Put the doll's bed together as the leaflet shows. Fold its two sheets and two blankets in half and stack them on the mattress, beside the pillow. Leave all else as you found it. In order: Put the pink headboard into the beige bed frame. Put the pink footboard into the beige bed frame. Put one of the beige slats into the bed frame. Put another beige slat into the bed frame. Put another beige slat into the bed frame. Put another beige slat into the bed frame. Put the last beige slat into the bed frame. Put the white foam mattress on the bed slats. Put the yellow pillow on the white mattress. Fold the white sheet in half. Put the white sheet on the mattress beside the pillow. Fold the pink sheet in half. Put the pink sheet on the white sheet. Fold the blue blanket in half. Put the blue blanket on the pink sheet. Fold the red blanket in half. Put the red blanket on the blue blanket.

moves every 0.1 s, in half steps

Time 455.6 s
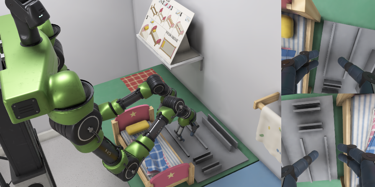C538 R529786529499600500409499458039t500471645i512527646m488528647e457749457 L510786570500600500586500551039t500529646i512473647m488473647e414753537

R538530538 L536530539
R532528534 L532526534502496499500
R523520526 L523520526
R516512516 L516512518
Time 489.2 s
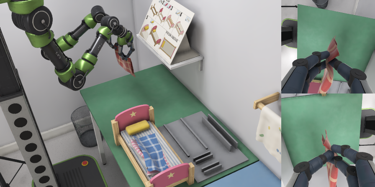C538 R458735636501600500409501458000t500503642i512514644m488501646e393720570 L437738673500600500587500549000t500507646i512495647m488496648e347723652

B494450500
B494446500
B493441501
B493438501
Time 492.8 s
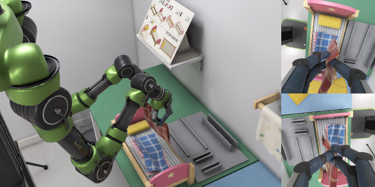C538 R500737503501600500410501457000t500503642i512514644m488501646e436721435 L479740541500600500587500550000t500507646i512495647m488496648e389724516

R499552498e500550500 L497552499e500550500
R499556498e500554500 L499556498e500554500
R499552498e503554501 L499552498e503554501
R497536499e503544503 L499536498e507544502
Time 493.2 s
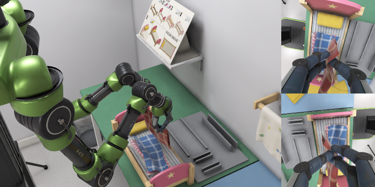C538 R500746503501600500410501457000t500503642i512514644m488501646e436729435 L479749541500600500587500550000t500507646i512495647m488496648e388732516

hold
L497504499
hold
hold
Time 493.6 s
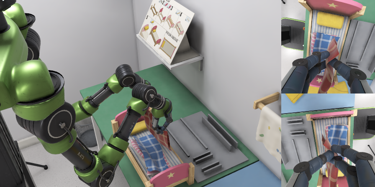C538 R500748503501600500410501457000t500503642i512514644m488501646e437733435 L479750541500600500587500550000t500507646i512495647m488496648e389736516

hold
R497500497 L497500499
L497500497
R494500494 L494500496
R489500493 L491500492
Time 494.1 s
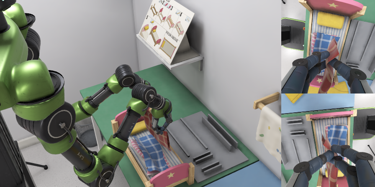C538 R499748503501600500410501457000t500503642i512514644m488501646e436733435 L478751540500600500587500550000t500507646i512495647m488496648e388736516

R484500490 L487500492
R481500487 L484500489
R479502486 L479502488
R475502483 L476502485500502500500
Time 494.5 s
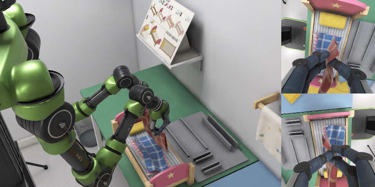C538 R496748501501600500410501457000t500503642i512514644m488501646e434733433 L476751539500600500587500550000t500507646i512495647m488496648e386736516

R471502482 L475502483
R468502481499502503500 L473502483
R468504481 L473504483
R469504483 L472504484
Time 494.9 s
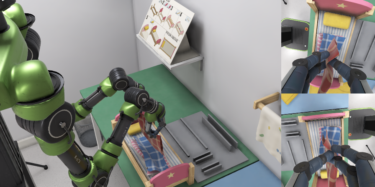C538 R491749498500600500409500458000t500503642i512514644m488501646e432735430 L471752536500600500587500549000t500507646i512495647m488496648e381737515

R468506481 L473506483
R468504481 L472506484
R468506481 L472506484
R469506483 L472506484
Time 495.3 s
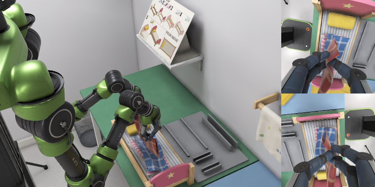C538 R486750495500600500409500458000t500503642i512514644m488501646e428736426 L467753534500600500587500549000t500507646i512495647m488496648e376737514

R469508483 L472508484
R470510485 L474510485
R470512485 L475512487
R470514485 L475512487
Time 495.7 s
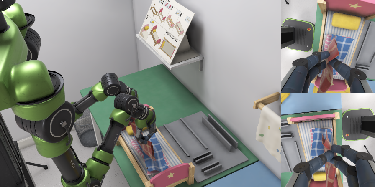C538 R481752493500600500409500458000t500503642i512514644m488501646e425736422 L463755532500600500587500549000t500507646i512495647m488496648e371737513

R472514486 L475514487
R474514485 L477514489
R477514489 L480514490
R480514490 L482514491
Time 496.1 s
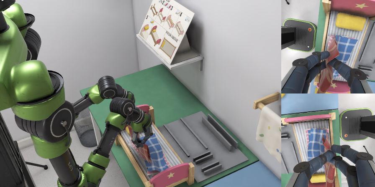C538 R477754491500600500409500458000t500503642i512514644m488501646e422737418 L459757530500600500587500549000t500507646i512495647m488496648e366737512

R482512491 L485512492
R485510492 L487510494
R487508494 L490508495
R490506495 L492506496
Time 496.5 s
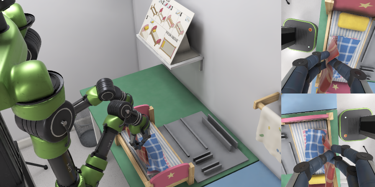C538 R475756490500600500409500458000t500503642i512514644m488501646e421737415 L458759529500600500587500549000t500507646i512495647m488496648e363736512

R492504496 L492506496
hold
R495502497
hold
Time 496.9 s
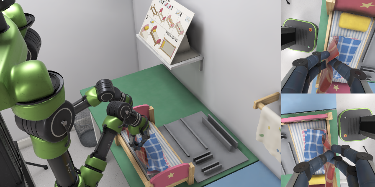C538 R475757490500600500409500458000t500503642i512514644m488501646e420737414 L457760529500600500587500549000t500507646i512495647m488496648e362736512

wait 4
R500500500
L500500500
R503502501 L503504501501502502500
R507504502499502503500 L504508501
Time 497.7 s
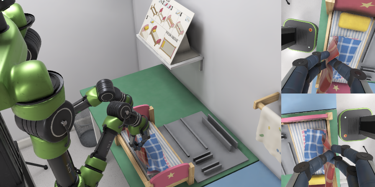C538 R475757490500600500409500458000t500503642i512514644m488501646e420737414 L457760529500600500587500549000t500507646i512495647m488496648e362736512

R509506503 L507510502
R512508504499500504500 L508512504499500503500
R513510506499500504500 L508514506
R515512508497500505500 L510516505497500505500
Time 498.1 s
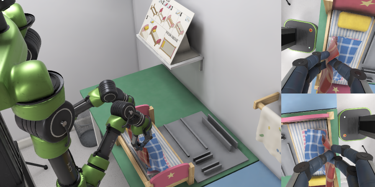C538 R477759491497600499409497458000t500503642i512514644m488501646e421737416 L459763530498600499587502549000t500507646i512495647m488496648e364736512

R517512507497500505500 L512516504497500505500
R517512507497500505500 L512514504497500505500
R518512509497500505500 L512516504497500505500
R520512508497500505500 L515514506497500505500
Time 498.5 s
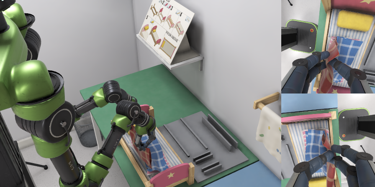C538 R480761492494600497409493458000t500503642i512514644m488501646e423737419 L461765531495600498587506549000t500507646i512495647m488496648e367737512

R520512508497500505500 L515514506497500505500
R518510509498500507500 L515514508496500506500
R517512507496500508500 L515514508496500508500
R519510506496500508500 L515512508496500508500
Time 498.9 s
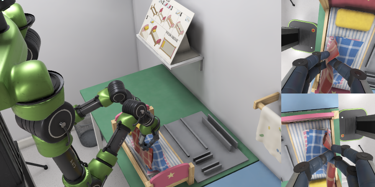C538 R484763494490599495410489458000t500503642i512514644m488501646e426736423 L464768532491599495587510549000t500507646i512495647m488496648e372737513

R520512508496500508500 L515512506496500508500
R518512509496500508500 L515512508496500508500
R518512509496500508500 L517512507496500508500
R517514507496500508500 L517512507496500508500
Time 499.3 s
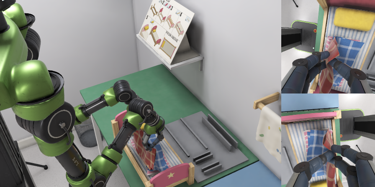C538 R487765495485599493410483459000t500503642i512514644m488501646e430735426 L467770533486599493586515548000t500507646i512495647m488496648e377737514

R517514507496500508500 L517512507494500508500
R517514507496500508500 L515512506494500508500
R517514507496500508500 L515512508494500508500
R518514509497500509500 L515512506496500508500
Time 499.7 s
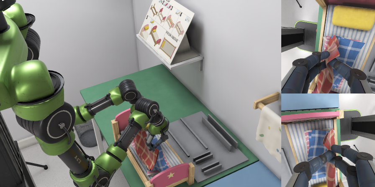C538 R490768497480598491411478459000t500503642i512514644m488501646e433734430 L470772535481598490585521548000t500507646i512495647m488496648e382736515

R517514507497500509500 L515512508496500508500
R518514509496500508500 L515514506494500508500
R517516507496500508500 L515514508494500508500
R517516507496500508500 L515514506494500508500
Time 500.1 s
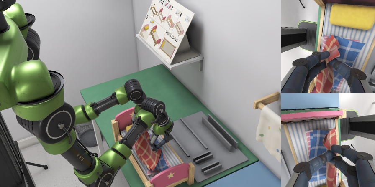C538 R493771498475596488413472460000t500503642i512514644m488501646e437733433 L472775536476596487584527547000t500507646i512495647m488496648e388736516

R517516507496500508500 L515512506494500508500
R515516508496500508500 L515512506495500510500
R515516508497500509500 L513514506497500509500
R515518506497500509500 L513514506497500509500
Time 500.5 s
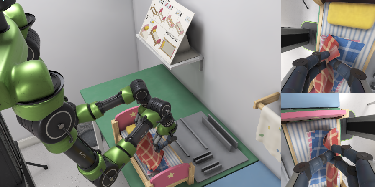C538 R496774500470594486414467460000t500503642i512514644m488501646e440731436 L475778537471594484582533546000t500507646i512495647m488496648e393735518

R515516506496502508500 L513514506496500508500
R514516504496502508500 L513512506496500508500
R512514504498500507500 L510510505496500506500
R510512505497500505500 L509508503496500506500
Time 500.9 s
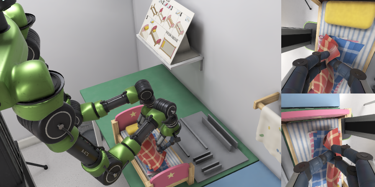C538 R498777501465593485416462462000t500503642i512514644m488501646e444730439 L477780538467593482581538545000t500507646i512495647m488496648e398734519

R508510504497500505500 L507508502
R507506502 L505506503497500505500
R504504501 L503504501
R502502499 L502502499
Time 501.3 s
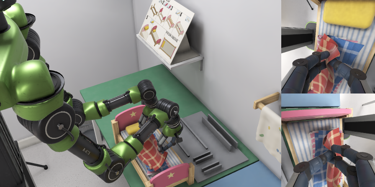C538 R500778501464592484416460462000t500503642i512514644m488501646e446729441 L478781539464591481580541545000t500507646i512495647m488496648e400733520

hold
R499500498500500500500
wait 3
R500500500501500502500 L500500500
R500502500499500503500 L500502500498500501500
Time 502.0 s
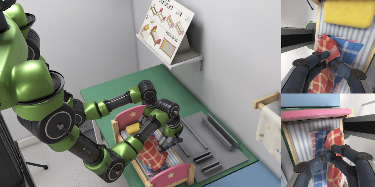C538 R500778501463592483417460462000t500503642i512514644m488501646e446728441 L478781539464591481580541545000t500507646i512495647m488496648e401733520

R503506501 L503504501499500503500
R503508503497500505500 L503506501497500503500
R505510503 L505508503497500505500
R505512503497500505500 L505508503
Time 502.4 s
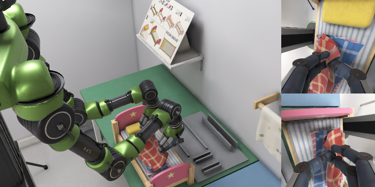C538 R501780502461590482418457463000t500503642i512514644m488501646e448727443 L479782539463590479579543544000t500507646i512495647m488496648e402732521

R505512503497498505500 L505508503497500505500
R505512503497498505500 L504508501
R505510503497500505500 L504508501497500503500
R505512503497500505500 L505508503497500503500
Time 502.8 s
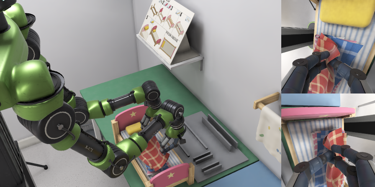C538 R502782502458589481419454463000t500503642i512514644m488501646e450726444 L480784539460589478578545543000t500507646i512495647m488496648e405731521

R505512503499500504500 L503508503497500505500
R505512503499500504500 L505508503497500505500
R505512503499500504500 L505508503497500505500
R505512503497500505500 L505508503
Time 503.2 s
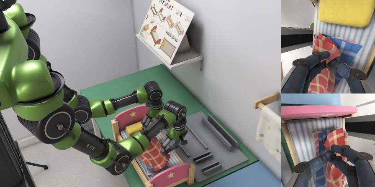C538 R503784503456587480421451463000t500503642i512514644m488501646e452724446 L481785540458588477577548543000t500507646i512495647m488496648e407730522

R505512503497500505500 L503508503497500503500
R505510503497500505500 L503508501497500503500
R504512501 L505508503497500505500
R504512501499500503500 L505508503
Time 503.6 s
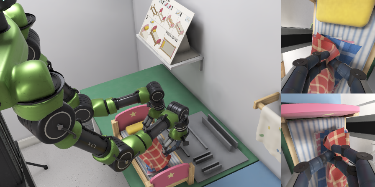C538 R504786504453586479422448464000t500503642i512514644m488501646e455723448 L482787540456586475575551542000t500507646i512495647m488496648e410729523

R506512500499500503500 L505510503499500504500
R505512503497500505500 L504510501497500503500
R504512501 L504510501497500503500
R505512503497500505500 L504508501497500503500
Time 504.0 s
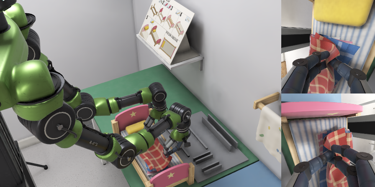C538 R505789504451584477424446465000t500503642i512514644m488501646e457721450 L483789541454585474574553541000t500507646i512495647m488496648e412728524

R504512501 L504508501
R503512501499500504500 L504510501497500505500
R503510501499500503500 L504510501
R503512501499500503500 L505510503497500505500
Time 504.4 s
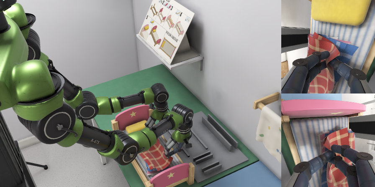C538 R506791504449583477425444465000t500503642i512514644m488501646e460718452 L484791541451583473573556540000t500507646i512495647m488496648e415726525

R503512501499500503500 L505510503
R503512501499500504500 L505510503499500503500
R503512501497500505500 L504510501499500503500
R502512499 L503510501497500503500
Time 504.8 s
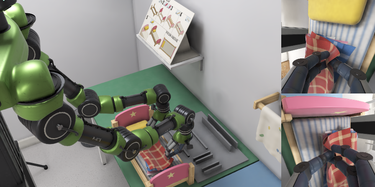C538 R506793505447581476426442466000t500503642i512514644m488501646e462716454 L485793542450582472572558540000t500507646i512495647m488496648e418725526

R504510501499500503500 L503510501497500505500
R502510499499500503500 L503508501
R502508499 L503506501
R502506499 L502504499
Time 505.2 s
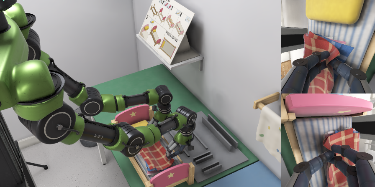C538 R507795505445580475427440466000t500503642i512514644m488501646e465713456 L486794542448580471570560539000t500507646i512495647m488496648e420723527

L500502500
R499500498500500500500
hold
R497498499
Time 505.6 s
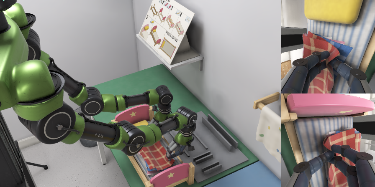C538 R507796505445580475428440466000t500503642i512514644m488501646e466712457 L486795542448580471570560539000t500507646i512495647m488496648e421723527

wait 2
Rt500515491i500492497m500483491 Lt500476486i500518491m500520489
Rt500505496i500495499m500492495 Lt500485491i500510494m500511493
Rt500490501i500498501m500506499 Lt500500497i500497498m500497497
Rt500483503i500501502m500513500 Lt500509500i500491500m500490499
Rt500481504i500502502m500512501 Lt500510501i500490501m500489500
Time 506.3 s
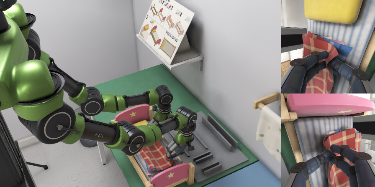C538 R507796505445580475428440466000t500496642i512513645m488505645e466712457 L486795542448580471570560539000t500509644i512492646m488492646e421723527

Rt500487504 Lt500509501i500492501
Rt500495501m500504501 Lt500503500i500497500m500497500
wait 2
R499496498 L500498500
R499494498 L502498499
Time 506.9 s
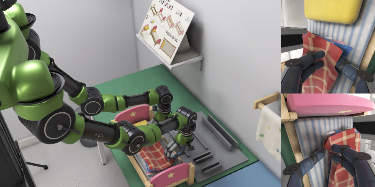C538 R507796505445580475428440466014t500484645i512515646m488514646e466712457 L486795542448580471570560539014t500517645i512485646m488485646e421723527

L504496501
R500492500 L504496501500498500500
R500492500 L505496503
R502490499 L505496503
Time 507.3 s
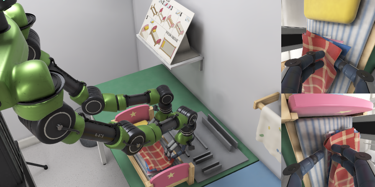C538 R508795506445580475428440466014t500484645i512515646m488514646e466712457 L487795543448580471570560539014t500517645i512485646m488485646e422722528

R502490499501500497500 L508496504
R504490501 L509494503501500497500
R504492501503500495500 L510494505
R505492503 L510496505503500495500
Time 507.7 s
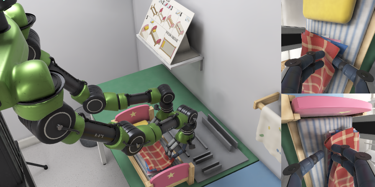C538 R509794506446581475427441466014t500484645i512515646m488514646e466712457 L489794544449581471570559540014t500517645i512485646m488485646e423721528

R505492503503500495500 L512496504
R505492503503500495500 L512496504503500495500
R507492502503500495500 L512494504503500495500
R506494500503500495500 L510496505504500494500
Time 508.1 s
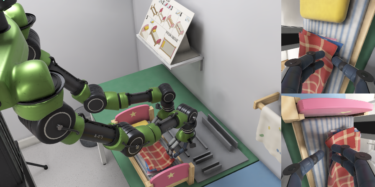C538 R510793507449583476425444465014t500484645i512515646m488514646e465713456 L491794545451582472572557540014t500517645i512485646m488485646e424720529

R504494501503500495500 L510496505504500494500
R504494501504500492500 L510496505504500494500
R505494503504500492500 L510494505504500492500
R504494501 L509494503
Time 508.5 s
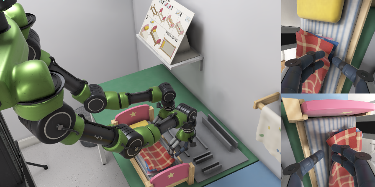C538 R512792507452585478423447464014t500484645i512515646m488514646e464714455 L493793546454585474574553542014t500517645i512485646m488485646e424720528

R504494501503500495500 L507496502503500495500
L507496502
R502496499 L504498501501500497500
R500496500501500497500 L503498501501500497500
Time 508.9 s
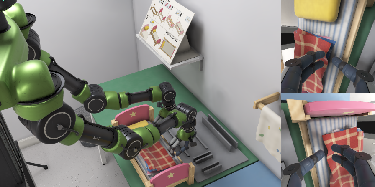C538 R512792507454586479422449464014t500484645i512515646m488514646e463715455 L495793546455586475575551542014t500517645i512485646m488485646e425720528

hold
hold
hold
Rt500499500i500501500m500502500 L497496499i500499500m500499500
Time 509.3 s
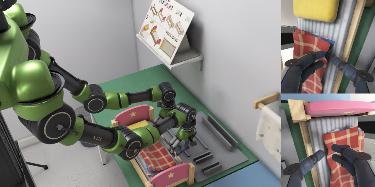C538 R513792508454586479422450464014t500484645i512515646m488515646e463715454 L495793547456586475575551542014t500517645i512485646m488485646e424721528

R497494499 L497494499501500497500
R497490497501500497500m500501500 L497488499503500497500
R497484497503500495500t500497500i500503500m500503500 L495484497503500495500t500503500i500497500m500497500
R497480497504500492500 L495478497504500492500
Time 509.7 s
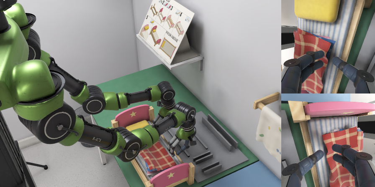C538 R513790508456587480421451463019t500481646i512517646m488517647e462716453 L495791547458587476576548543018t500518645i512483646m488483646e423722528

R495474497505500490500t500496500i500504500m500504500 L493474498506500492500t500505500i500496500m500496500
R494472496504500488500i500503500m500503500 L493470498507500489500i500497500
R494468496506500487500t500496500i500504500m500504500 L493466498507500489500t500504500i500496500m500496500
R494468494506500487500i500504500m500504500 L492466496506500487500t500503500i500496500m500496500
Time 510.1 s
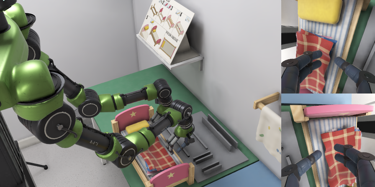C538 R512786507462591483418458462027t500477646i512521646m488521647e457720450 L494786547464591479579542545027t500523645i512479646m488479646e418725526

R494466494506500487500t500496500i500504500m500504500 L491464497506500487500t500504500i500495500m500495500
R491466492506500487500t500496500i500504500m500504500 L489466497507500489500t500504500i500496500m500496500
R491466492504500488500t500496500i500504500m500504500 L489466497509500489500t500504500i500496500m500496500
R491466490504500488500t500496500i500504500m500504500 L489466497509500489500t500504500i500496500m500496500
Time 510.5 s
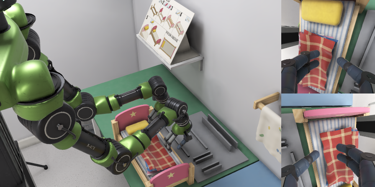C538 R511780506469594486415466461036t500473646i512526647m488526647e453724446 L493781547470594483582534546036t500528645i512474646m488474646e413728524

R489466491506500487500t500497500i500504500m500504500 L486464496506500487500t500504500i500496500m500496500
R486466490506500487500t500496500i500504500m500504500 L484464497506500487500t500504500i500496500m500496500
R486466490506500487500i500504500m500504500 L482464496506500487500t500504500i500496500m500496500
R485466488506500487500t500495500i500505500m500504500 L482464496508500487500t500504500i500496500m500496500
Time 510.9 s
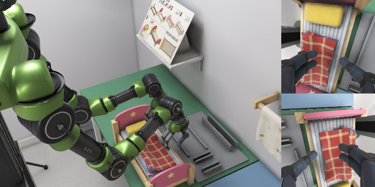C538 R510775505476597489412474459045t500468646i512531647m488531647e448727442 L491775546478597487584526548046t500532645i512469647m488469646e407730522

R485466488506500487500m500503500 L479464494507500489500t500504500i500496500m500496500
R484466489506500487500t500495500i500505500m500505500 L479464494507500489500t500504500i500496500m500496500
R481464487506500487500 L477462495507500489500t500504500i500496500m500496500
R480464485504500486500t500495500i500505500m500505500 L477462493506500487500t500504500i500495500m500495500
